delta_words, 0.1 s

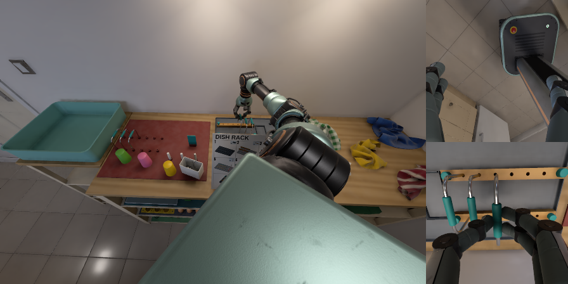R 171 598 685, -1 100 0, -100 -1 0, 7, tips 0 -12 146, 12 12 146, -12 12 147. L -239 734 -217, 6 100 -1, 75 -4 66, 126, tips 0 75 145, 12 -74 147, -12 -74 147. Base. Head -50 51. Camera 1602, 0 78 63, 100 0 0

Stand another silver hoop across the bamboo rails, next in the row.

R right 1 down 5 near 1 cw 1 tipright 1 close 7t500511495i500492497m500492497 L right 0 B500500500 E500500
